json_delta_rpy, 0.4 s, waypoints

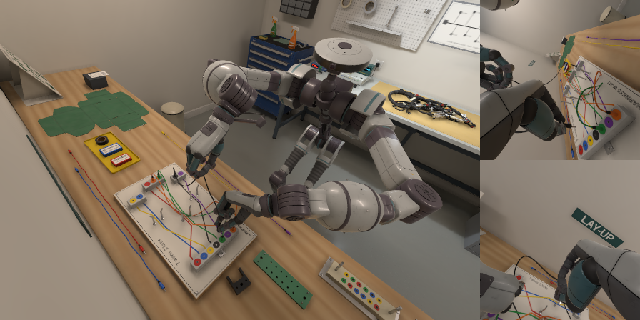R 927 2 307, 14 -1 -99, 99 1 14, 0, tips 24 51 134, 28 65 135, 9 56 79. L 933 100 159, 58 -17 -79, -1 98 -21, 0, tips 20 -45 154, 26 -65 155, 8 -56 79. Base. Camera 1207 352 777, -59 -45 -67, -68 72 11

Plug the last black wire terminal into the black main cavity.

{"right": {"position": {"x": 2.8, "y": 2.3, "z": -47.4}, "rotation": {"roll": 0.2, "pitch": 0.0, "yaw": -0.2}, "thumb": {"thumb_x": 4.1, "thumb_y": 21.7, "thumb_z": -14.3}, "index": {"index_x": 4.2, "index_y": -19.4, "index_z": -13.4}, "middle": {"middle_x": 0.0, "middle_y": 0.2, "middle_z": -0.3}}, "left": {"position": {"x": 3.0, "y": 4.6, "z": -53.1}, "rotation": {"roll": 0.1, "pitch": -0.1, "yaw": 0.1}, "thumb": {"thumb_x": 2.0, "thumb_y": -11.0, "thumb_z": -3.0}, "index": {"index_x": 0.3, "index_y": 8.7, "index_z": -3.0}, "middle": {"middle_x": 0.0, "middle_y": 0.0, "middle_z": -0.1}}}
